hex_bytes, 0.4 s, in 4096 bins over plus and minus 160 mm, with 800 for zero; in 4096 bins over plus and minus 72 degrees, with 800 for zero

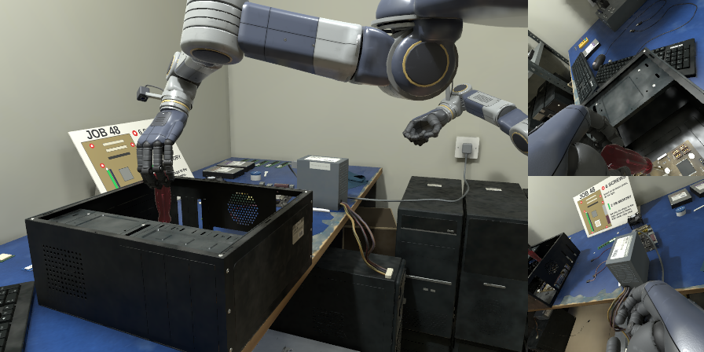R 463 194 1226, -31 49 -81, -86 22 46, 7, tips 17 31 106, 18 63 108, 6 44 74, -10 40 66, -21 39 59. L -213 202 818, 7 100 1, 42 -4 91, 23, tips 15 -29 124, 20 -67 125, 4 -68 125, -13 -62 121, -28 -65 109. Base. Camera 411, 0 24 97, 100 2 0

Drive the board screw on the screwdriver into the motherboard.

800800800800800800EC08008008008008008008008008008008008008008008008127EE8BD7DB81E5B6EC4800800800800800800800800800800800800800800800800800800
